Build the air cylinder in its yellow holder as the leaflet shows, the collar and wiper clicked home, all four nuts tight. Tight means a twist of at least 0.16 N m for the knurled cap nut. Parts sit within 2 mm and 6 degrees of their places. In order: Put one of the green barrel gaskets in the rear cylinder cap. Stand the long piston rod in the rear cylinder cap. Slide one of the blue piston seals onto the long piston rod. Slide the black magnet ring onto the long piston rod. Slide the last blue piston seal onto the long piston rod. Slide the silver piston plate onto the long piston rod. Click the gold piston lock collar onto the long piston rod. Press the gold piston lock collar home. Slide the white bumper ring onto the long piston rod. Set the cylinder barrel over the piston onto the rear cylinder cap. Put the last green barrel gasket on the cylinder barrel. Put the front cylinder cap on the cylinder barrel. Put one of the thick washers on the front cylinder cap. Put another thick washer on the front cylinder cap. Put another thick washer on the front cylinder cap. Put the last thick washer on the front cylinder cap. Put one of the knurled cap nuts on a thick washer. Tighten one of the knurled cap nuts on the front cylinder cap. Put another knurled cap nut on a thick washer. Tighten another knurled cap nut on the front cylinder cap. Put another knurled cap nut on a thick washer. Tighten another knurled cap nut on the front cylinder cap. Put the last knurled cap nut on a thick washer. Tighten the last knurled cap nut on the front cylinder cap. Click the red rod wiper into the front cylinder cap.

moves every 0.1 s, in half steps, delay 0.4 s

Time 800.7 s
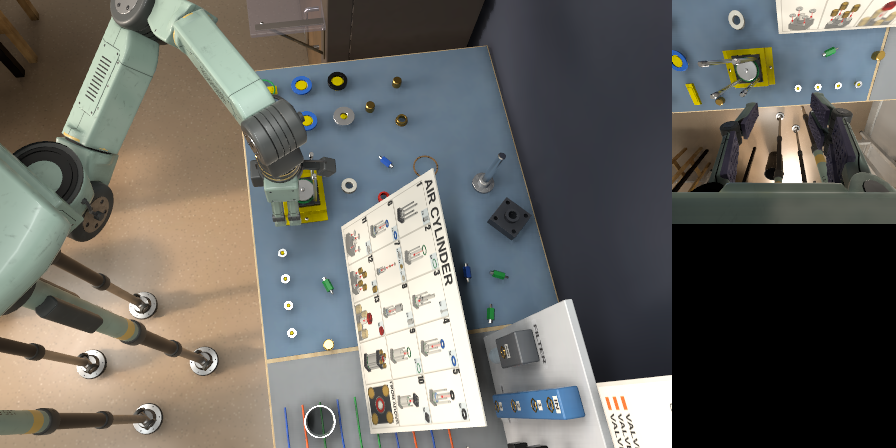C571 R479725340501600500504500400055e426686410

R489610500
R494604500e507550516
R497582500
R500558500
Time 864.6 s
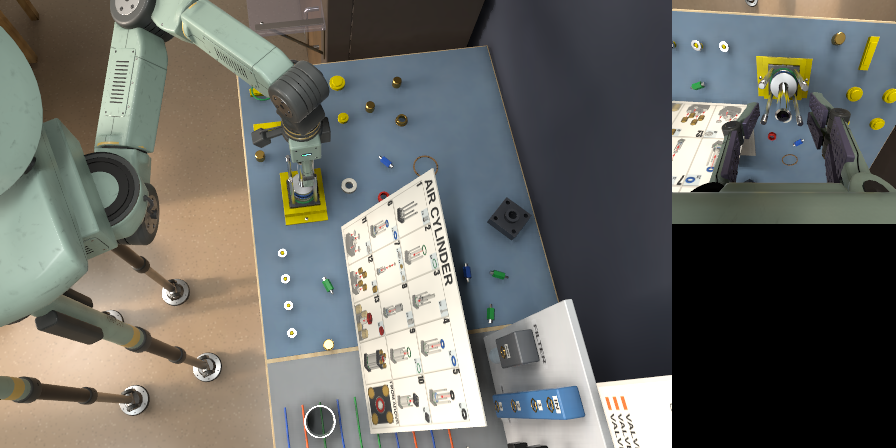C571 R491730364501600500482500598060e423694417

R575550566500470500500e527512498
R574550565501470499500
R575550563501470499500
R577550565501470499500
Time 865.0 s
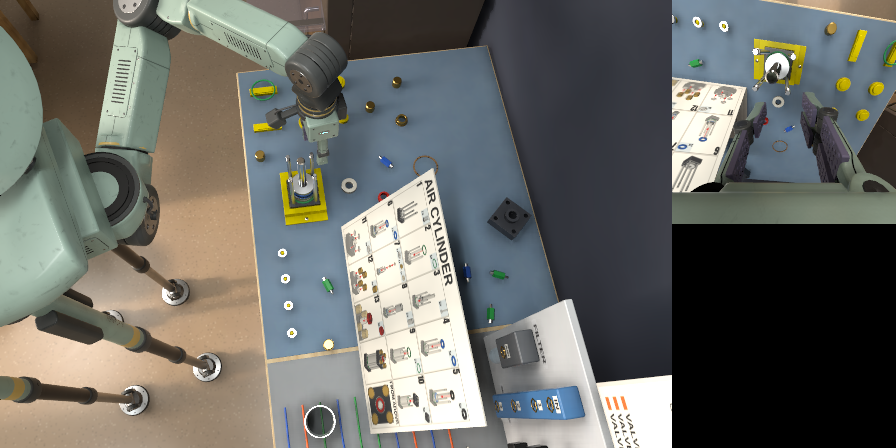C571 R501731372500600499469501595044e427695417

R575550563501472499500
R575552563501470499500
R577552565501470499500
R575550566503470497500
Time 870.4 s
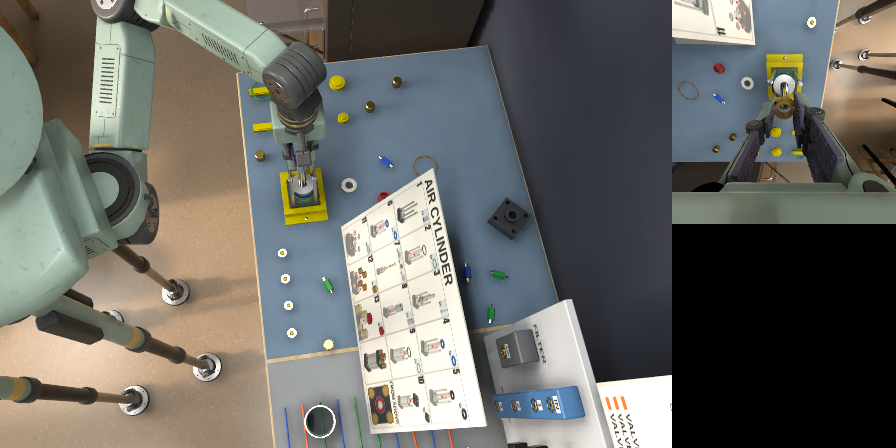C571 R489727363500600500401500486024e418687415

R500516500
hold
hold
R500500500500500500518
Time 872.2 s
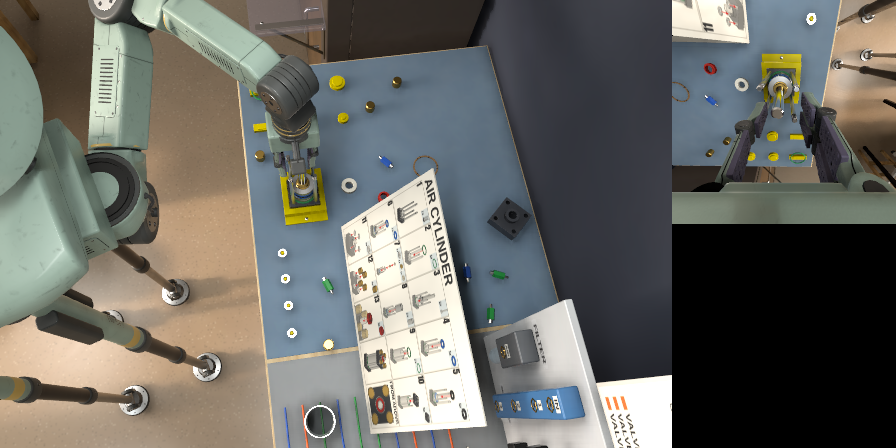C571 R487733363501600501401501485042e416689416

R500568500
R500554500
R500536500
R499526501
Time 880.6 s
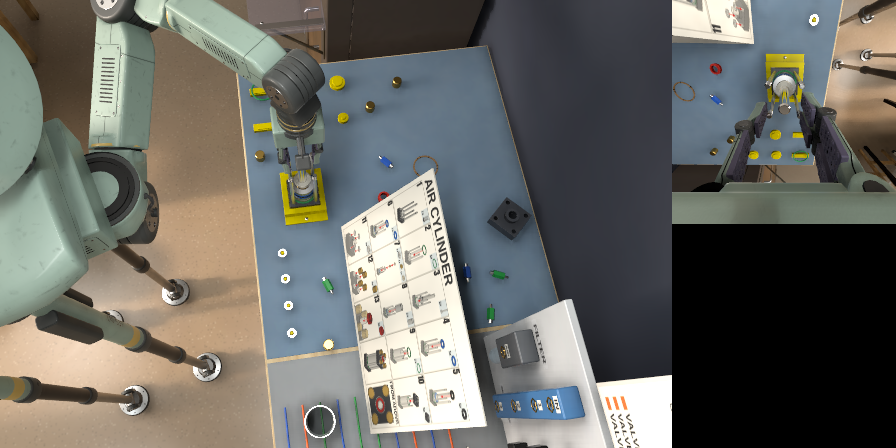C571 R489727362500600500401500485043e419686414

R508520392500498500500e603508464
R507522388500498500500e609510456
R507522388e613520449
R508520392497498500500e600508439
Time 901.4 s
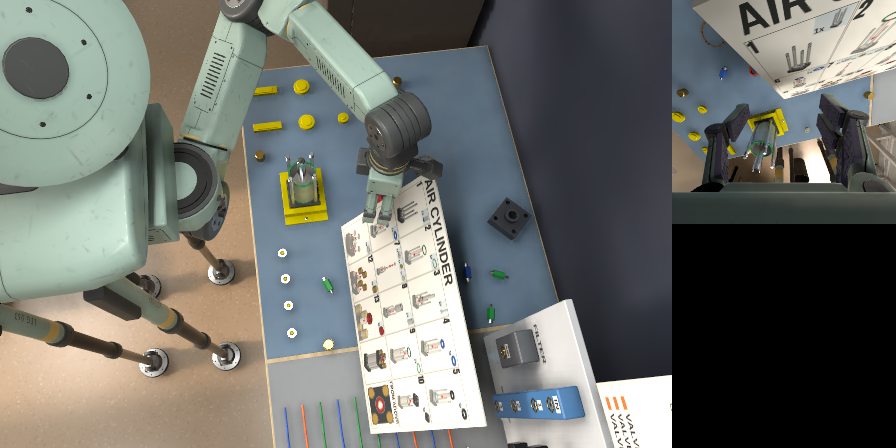C571 R525724343500600500484500401085e472684412

R531490579500544503500
R539492595501554504500e490532518
R547508600504562504500e477506511
R554526593504566504500e486502506
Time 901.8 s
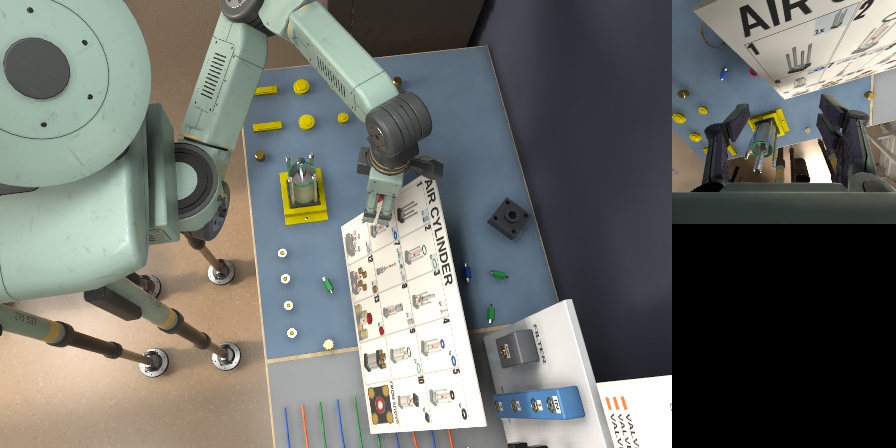C571 R526724346500600500477500403085e472687414

R570544572506572503500e513506499
R586554546504576501500e541512490
R601554524506578500500
R606548507506576500500
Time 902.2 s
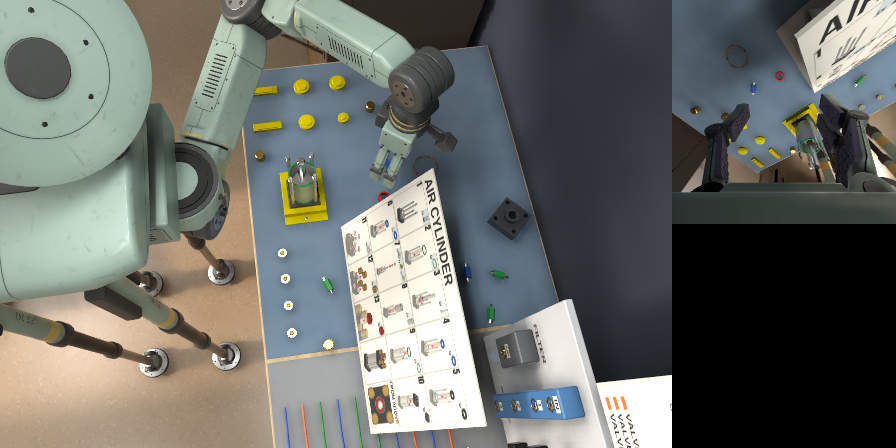C571 R535724365497600502442500419085e469692417

R607544485507576499500
R606544467507572499500
R599544451507568499500
R592544442506564497500
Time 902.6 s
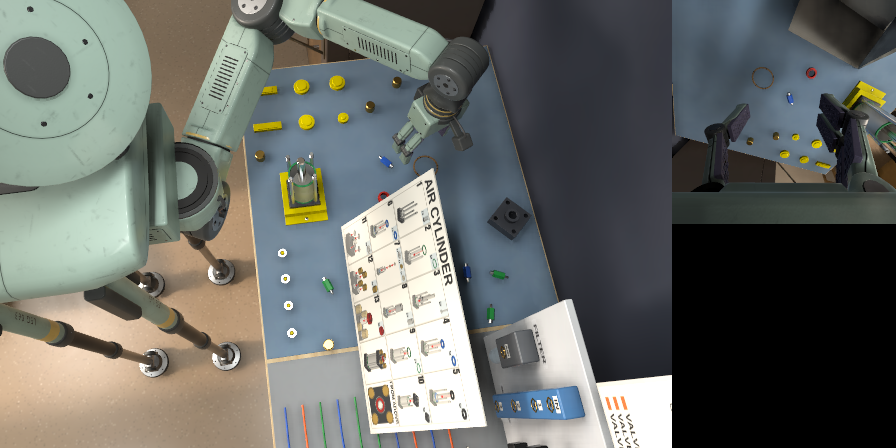C571 R553734374496600506408499461085e482697414

R590544432504562496500
R586544430504558496500
R582546429504556496500
R577546433503554494500
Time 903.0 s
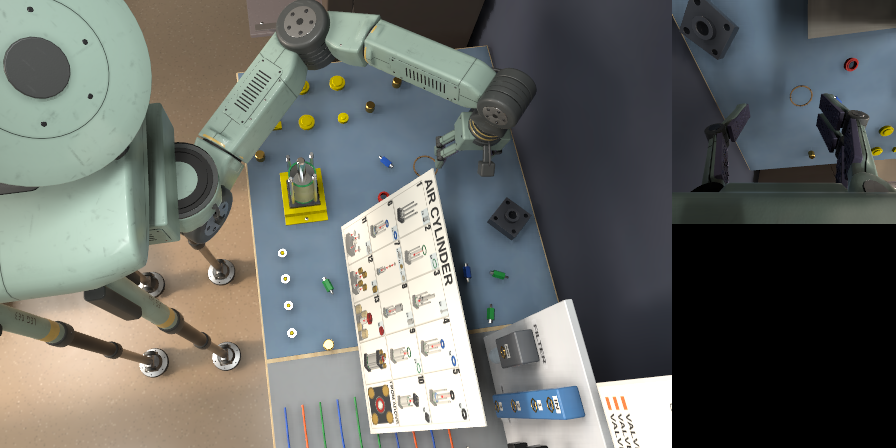C571 R574743367499599511401498510085e500702403

R559542449503542494500
R538534464501528496500
R518522482
R507508493500504497500
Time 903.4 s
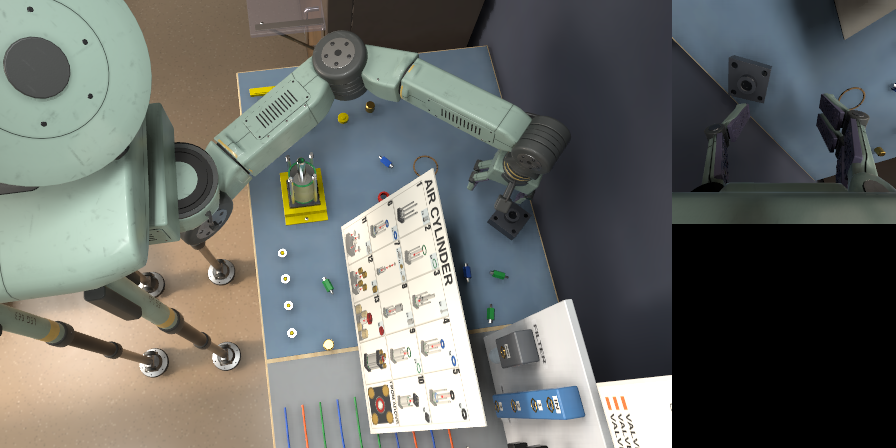C571 R591753353505599512413498550085e513707391

hold
hold
R504524501
R507548504
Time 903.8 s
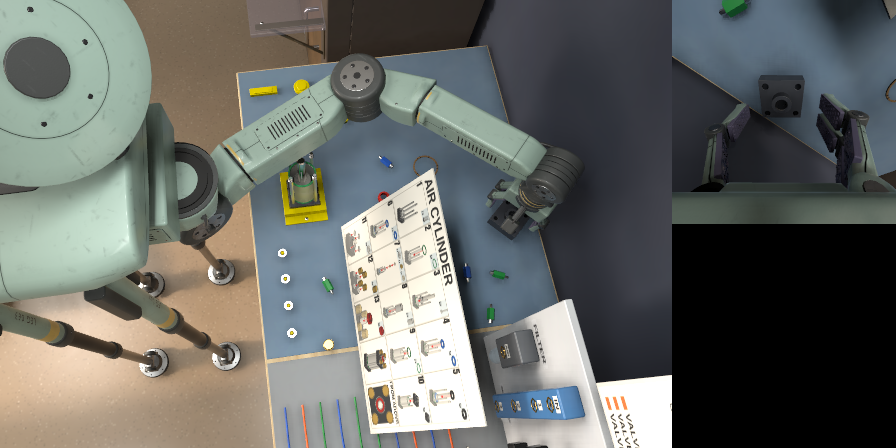C571 R598759347509599512423499564085e516710387

R506560506
R504552504499500499465
R503532503
R501514501
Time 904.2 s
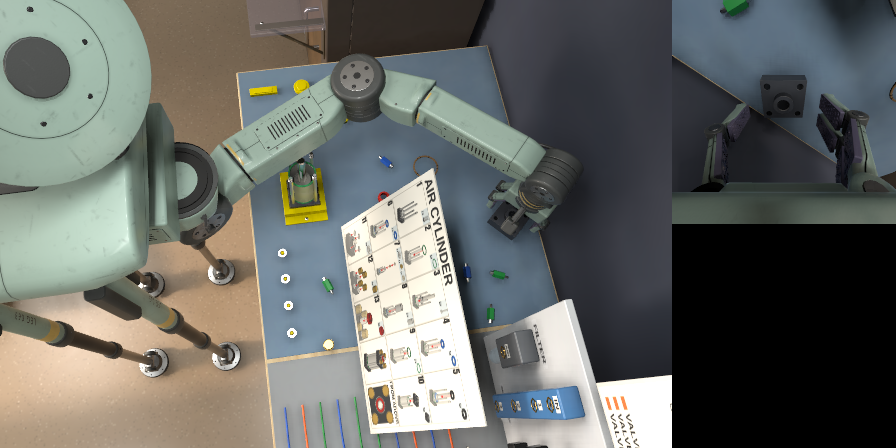C571 R599764348509599512423500564085e516712387

hold
hold
hold
R500488500
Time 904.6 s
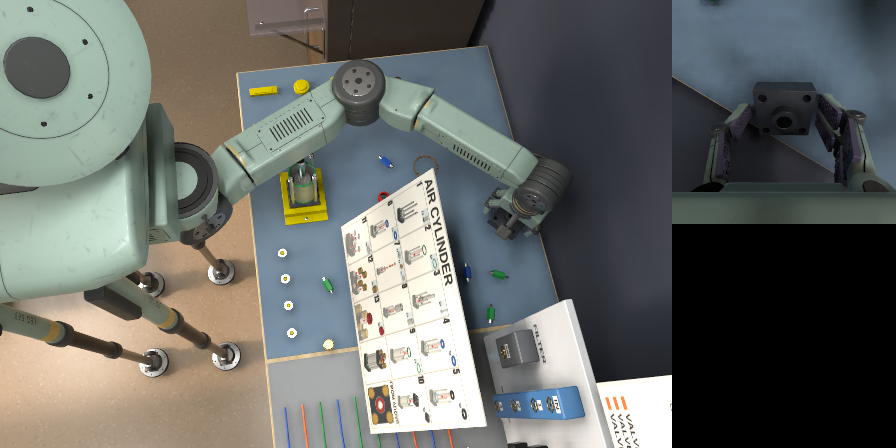C571 R600771348510599511423500564074e516716388

R496472501
R479444513
R461422526500498500500
R446412537500496500500
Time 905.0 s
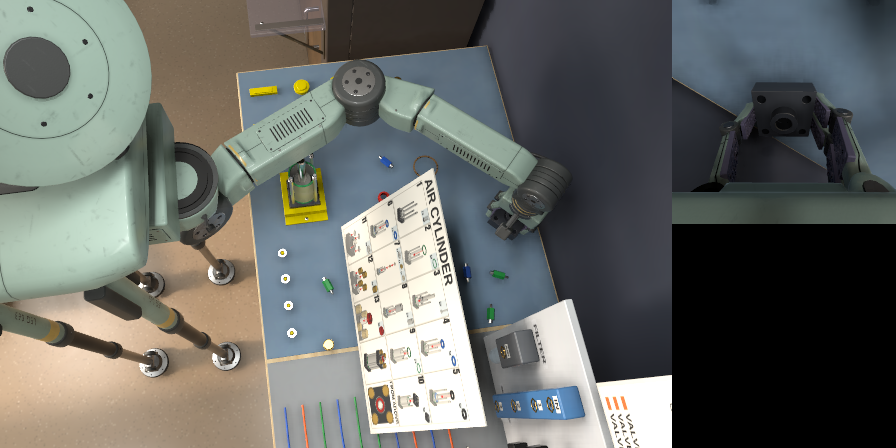C571 R600771348510599511423500564065e516715388

R441414540500494503500
R438416540
R434414541501496501500
R429416540500496500500e446468540
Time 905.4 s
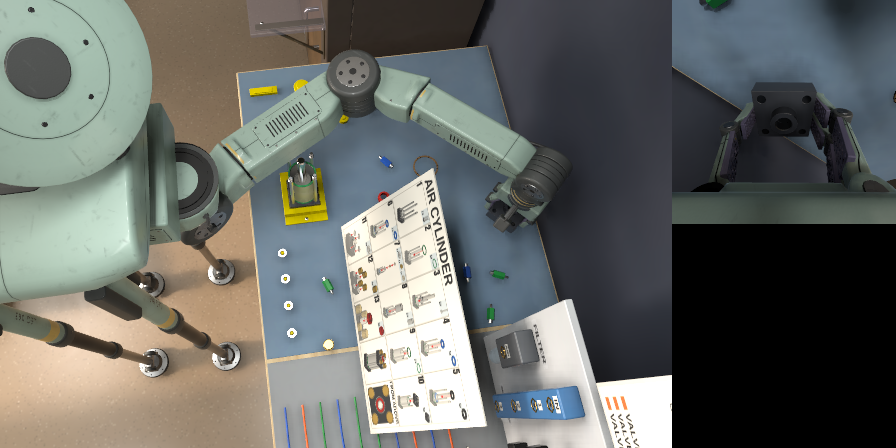C571 R593757353510599512422501563065e511708394

R427422537500494500500e442470538
R420430533
R412436529500496503500
R405446525500494503500
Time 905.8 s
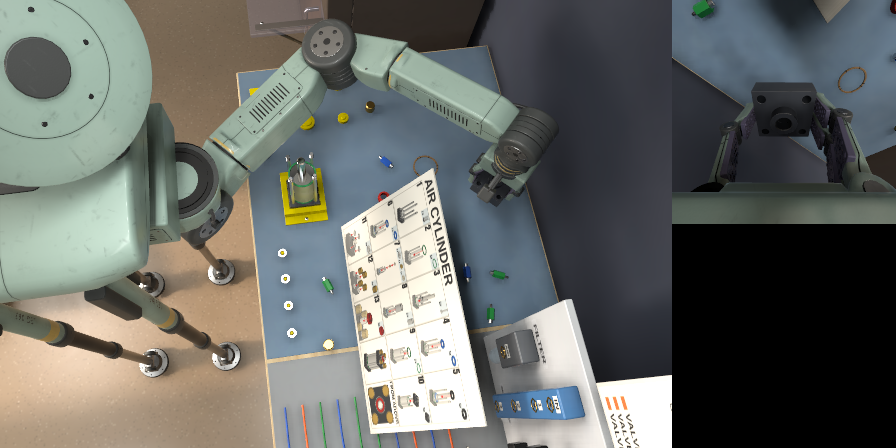C571 R579740361510599512420501561065e500700402

R398456520
R391466516499496501500
R391472510499496501500e408468527
R390480503500496503500e404462520
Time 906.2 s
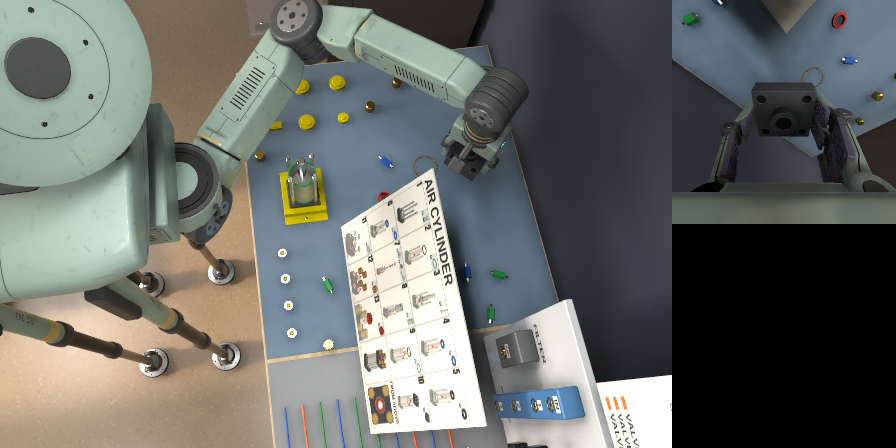C571 R564728366510599512419501558065e486694410

R391486491500496503500
R402492465499496501500
R413498440500496503500
R433498414500496503500
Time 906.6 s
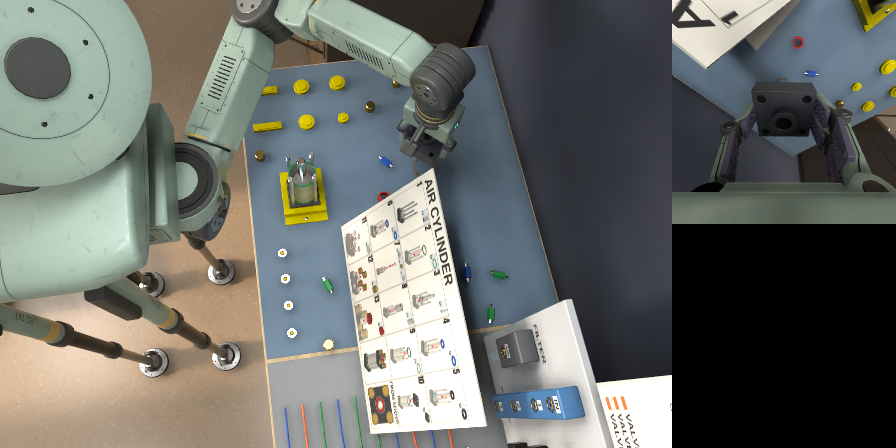C571 R541722369509599513417501556065e467688416

R456498400499496501500e538468473
R474498390499496501500
R487500386499496501500e579466452
R494500384e603486444
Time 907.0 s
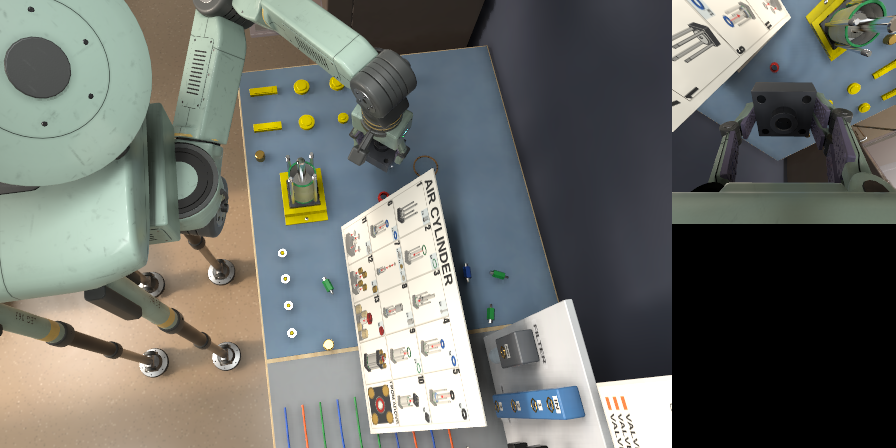C571 R522720360509599513416500554065e460685416

R499498387497498500500e613502440
R501498385497496500500e611500427
R502498387e606500419
R501498388499496499500e601506409
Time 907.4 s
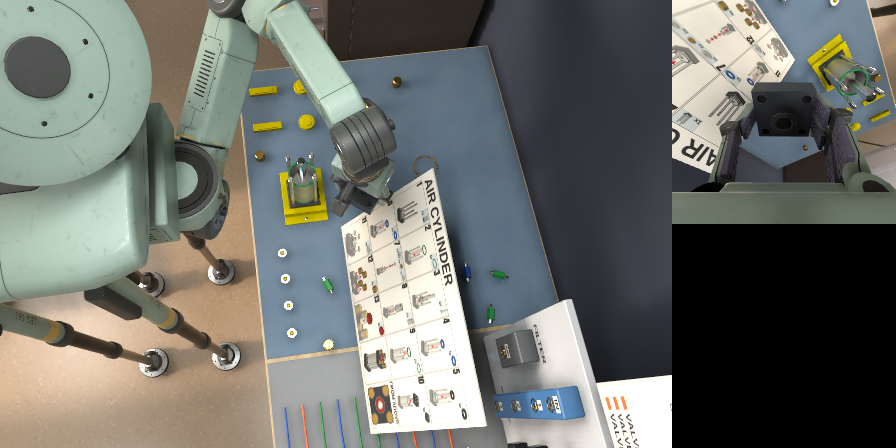C571 R517721338508599514414499551065e476678407

R501500388e587502403
R502500387499498499500e579504398
R501498385499496499500e569504391
R501498385e555500391
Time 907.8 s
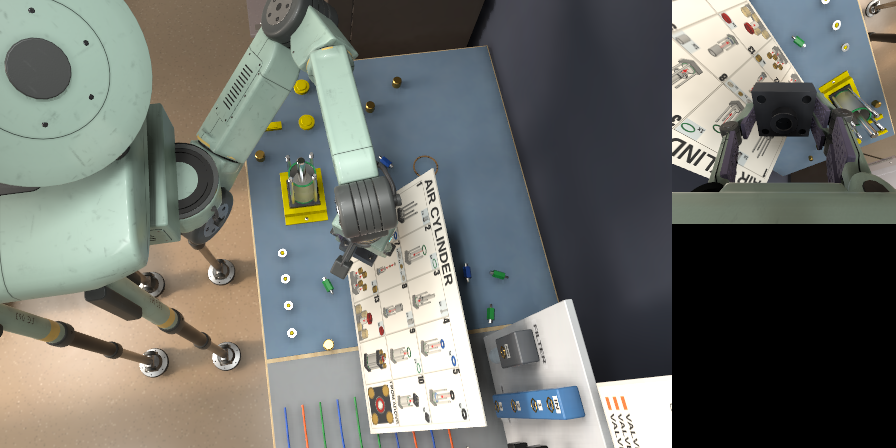C571 R518720314507599514413499549065e498678390

R502498387497496500500e552510388
R501498388e540510388
R501500394499498499500
R500500412499498499500
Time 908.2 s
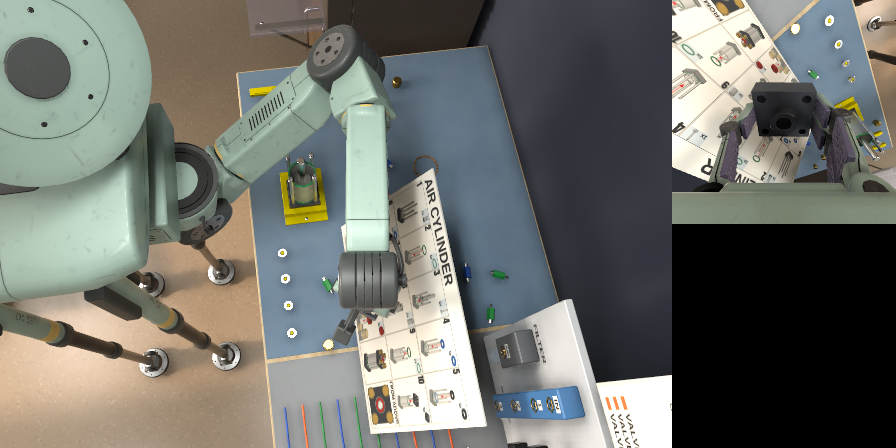C571 R518721288507599514412500547065e513678368

R500498438499498499500
R503498466
hold
hold
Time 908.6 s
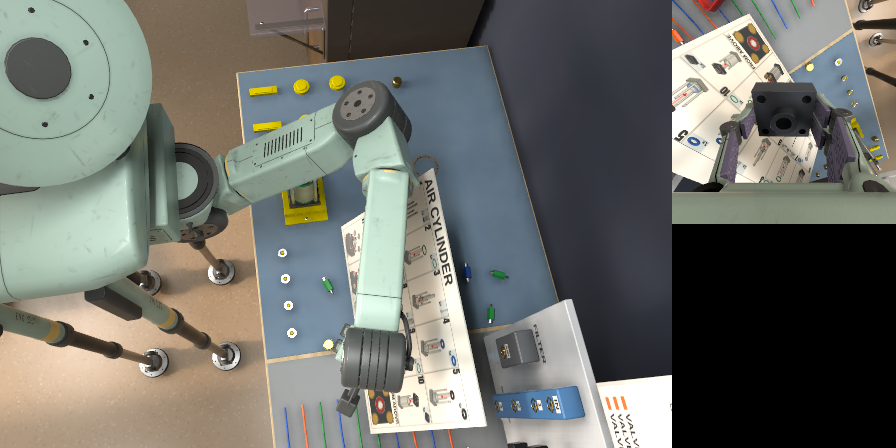C571 R518721267507599514411499545065e519679346

hold
B499500501
B497502507
B492506518
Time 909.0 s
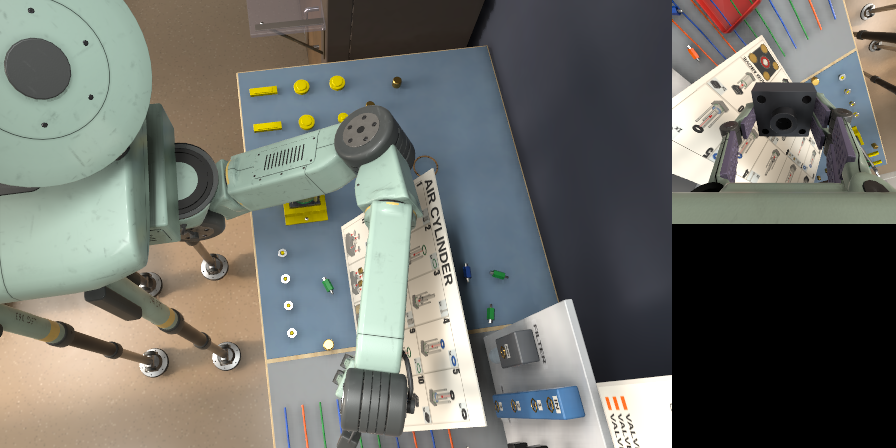C571 R519721262507599514410500545065e519679342

B487511532
B481515545
B476519556
B472522565
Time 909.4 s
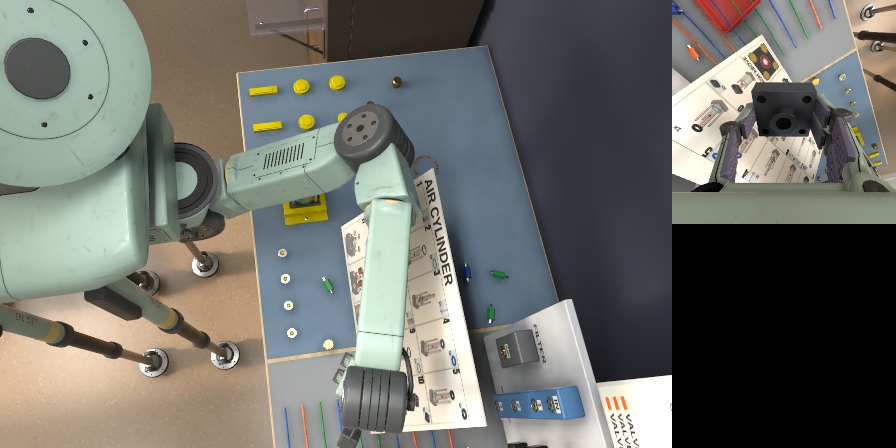C571 R519721266507599514409500543065e517679346

B470523569
B467525575
B467524575
B468524573
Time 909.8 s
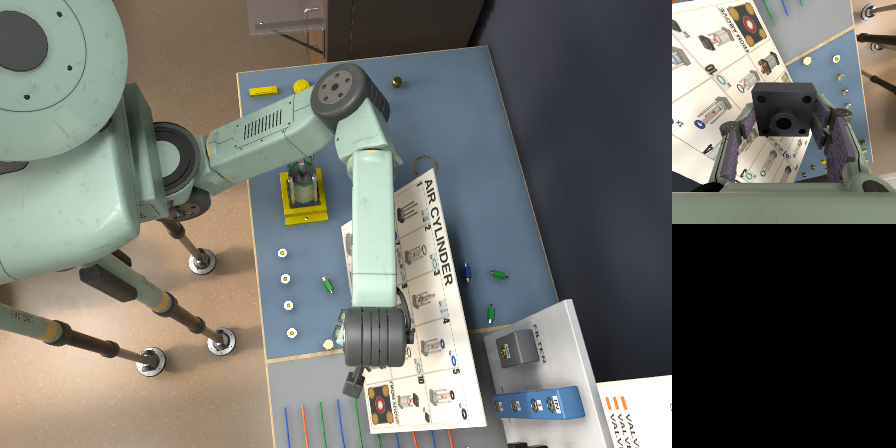C571 R516721293504599514404500528065e503679371

B469523571
B472521565
B477518555
B481515545
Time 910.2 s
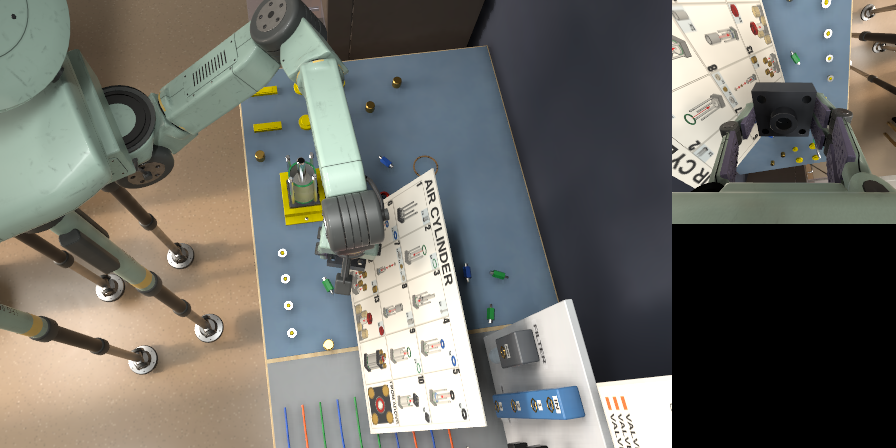C571 R508721325502599515400500510065e475679403

B486511532
B492506519
hold
hold
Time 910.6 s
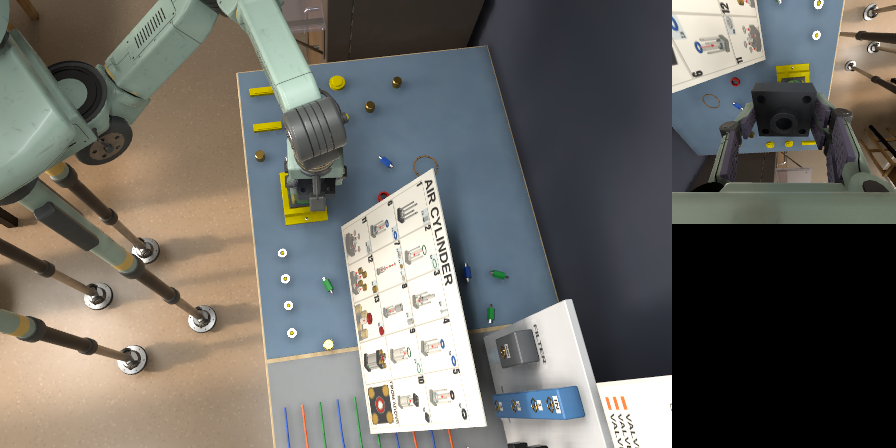C571 R494721353499599515400500492065e450679423

hold
hold
hold
hold
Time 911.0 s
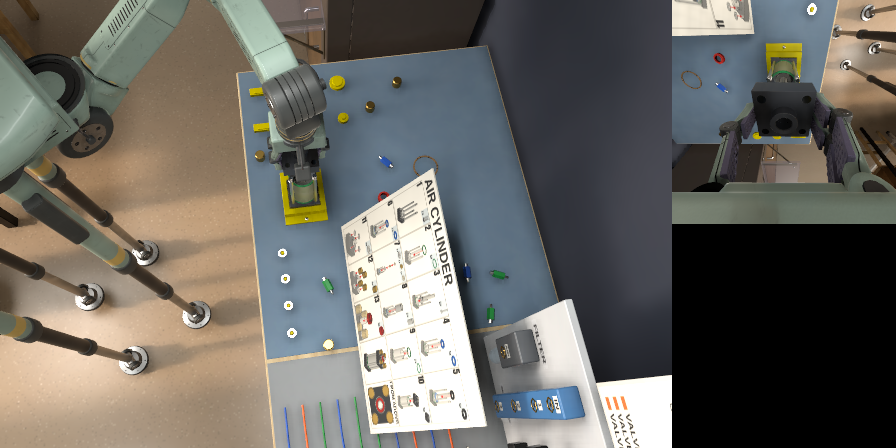C571 R490721360498599515401500487065e445679427

R499504507500498500500
R496510516
R497514514500498500500
R497514506
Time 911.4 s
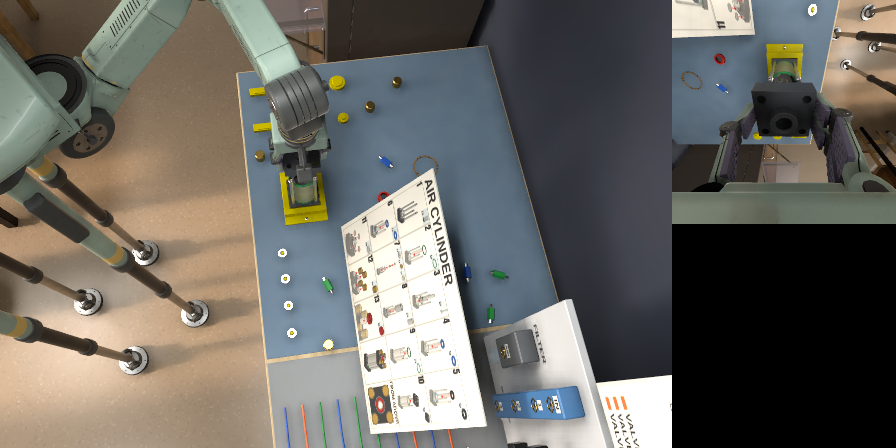C571 R490721360498599515401500487065e445679427

R500508500
R500502500
hold
hold
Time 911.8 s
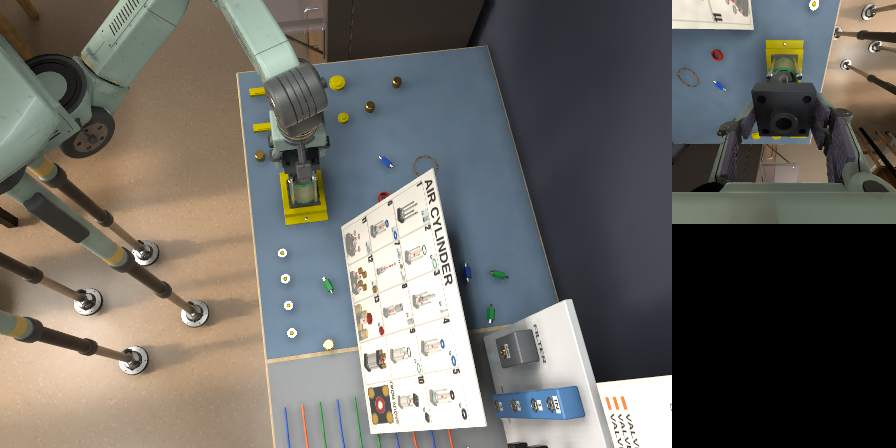C571 R489723362498599515401500486065e444680429

R500502500
R501506501
R500520503
R499534501
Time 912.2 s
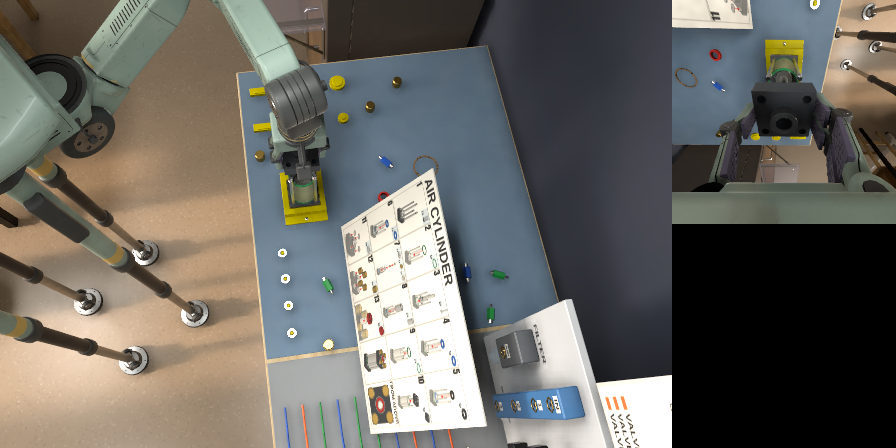C571 R489724362498599515401500486065e444680429

R500544500
R500546500
R500546500
R500546500
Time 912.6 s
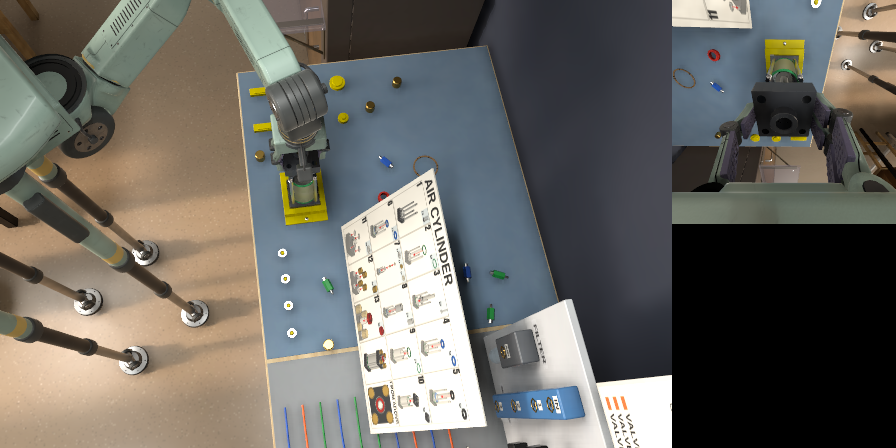C571 R489728363498599515401500486065e445682430

R500540500
R500528500
R499516499
R500504500
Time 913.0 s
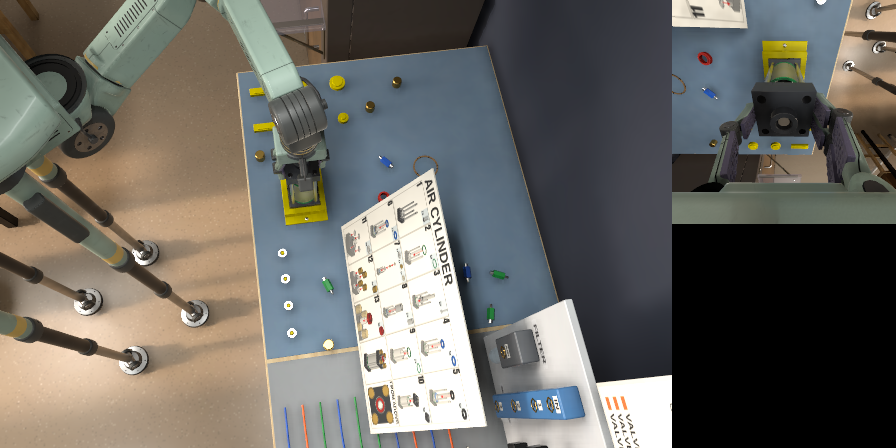C571 R489740363498599515401500486065e446686432

hold
hold
R500500500500500500514
R500500500500500500513
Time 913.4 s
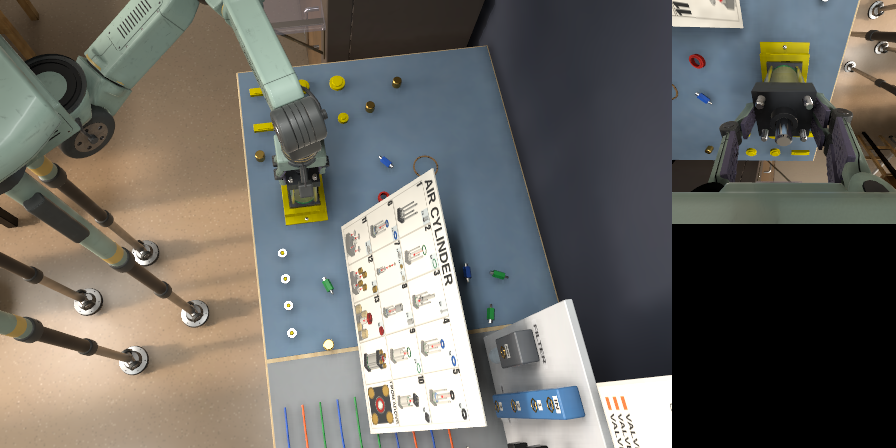C571 R489743363498599515401500486065e447687432

hold
hold
hold
hold
hold
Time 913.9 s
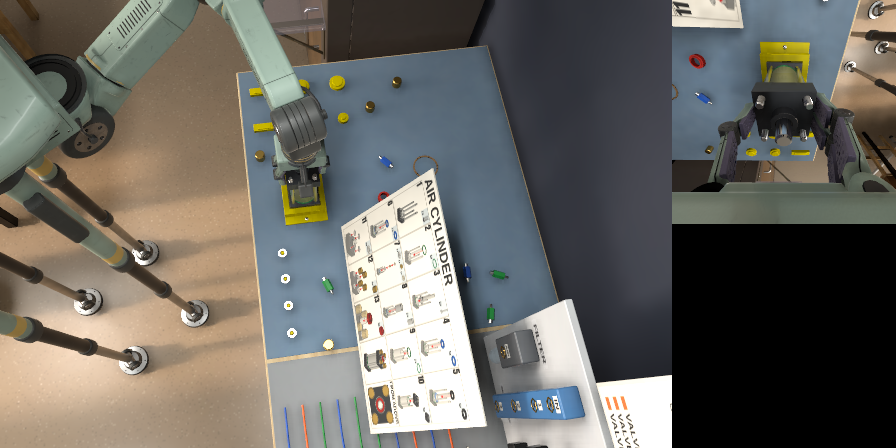C571 R489743363498599515401500486077e447688432

hold
R500478500
R500454500
R500430500
R499426496500502500460
R491454475497506500460
